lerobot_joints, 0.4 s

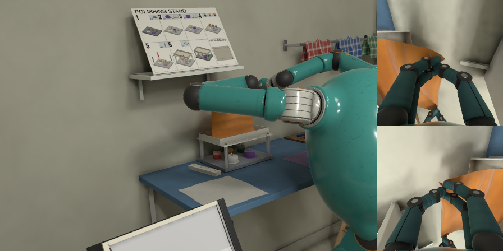R joints 120 53 -87 117 33 -83 -79, 618 -57 308, 93 1 -36, -36 0 -93, 0, tips 0 3 143, 12 15 146, -12 8 146. L joints 102 64 -68 124 -151 84 87, 613 134 307, 93 0 -37, 37 -1 93, 0, tips 0 -7 141, 12 -6 144, -12 -2 143. Torso joints 427. Base. Camera -725 1092 558, 84 -50 -21, -52 -85 -7
{"right_j1.pos": 120.4, "right_j2.pos": 53.2, "right_j3.pos": -87.3, "right_j4.pos": 117.3, "right_j5.pos": 32.5, "right_j6.pos": -83.1, "right_j7.pos": -79.4, "right_grip.pos": 0, "right_thumb_x.pos": 0.0, "right_thumb_y.pos": 3.4, "right_thumb_z.pos": 143.1, "right_index_x.pos": 11.5, "right_index_y.pos": 14.6, "right_index_z.pos": 146.0, "right_middle_x.pos": -11.5, "right_middle_y.pos": 8.0, "right_middle_z.pos": 145.8, "left_j1.pos": 102.1, "left_j2.pos": 64.5, "left_j3.pos": -67.9, "left_j4.pos": 124.4, "left_j5.pos": -151.3, "left_j6.pos": 83.7, "left_j7.pos": 86.5, "left_grip.pos": 0, "left_thumb_x.pos": 0.0, "left_thumb_y.pos": -6.6, "left_thumb_z.pos": 141.2, "left_index_x.pos": 11.5, "left_index_y.pos": -5.8, "left_index_z.pos": 143.7, "left_middle_x.pos": -11.5, "left_middle_y.pos": -2.4, "left_middle_z.pos": 142.8, "t1.pos": 426.9, "forward.pos": 0.0, "left.pos": 0.0, "turn_left.pos": 0.0}

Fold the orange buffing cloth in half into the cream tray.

{"right_j1.pos": 120.6, "right_j2.pos": 53.1, "right_j3.pos": -87.1, "right_j4.pos": 116.2, "right_j5.pos": 33.2, "right_j6.pos": -82.4, "right_j7.pos": -80.3, "right_grip.pos": 0, "right_thumb_x.pos": 0.0, "right_thumb_y.pos": 8.1, "right_thumb_z.pos": 140.8, "right_index_x.pos": 11.5, "right_index_y.pos": 10.1, "right_index_z.pos": 144.5, "right_middle_x.pos": -11.5, "right_middle_y.pos": 2.3, "right_middle_z.pos": 143.5, "left_j1.pos": 103.7, "left_j2.pos": 64.8, "left_j3.pos": -69.5, "left_j4.pos": 123.3, "left_j5.pos": -150.2, "left_j6.pos": 82.4, "left_j7.pos": 86.9, "left_grip.pos": 0, "left_thumb_x.pos": 0.0, "left_thumb_y.pos": -23.9, "left_thumb_z.pos": 128.6, "left_index_x.pos": 11.5, "left_index_y.pos": 8.2, "left_index_z.pos": 137.1, "left_middle_x.pos": -11.5, "left_middle_y.pos": 9.3, "left_middle_z.pos": 136.5, "t1.pos": 425.2, "forward.pos": 0.0, "left.pos": 0.0, "turn_left.pos": 0.0}
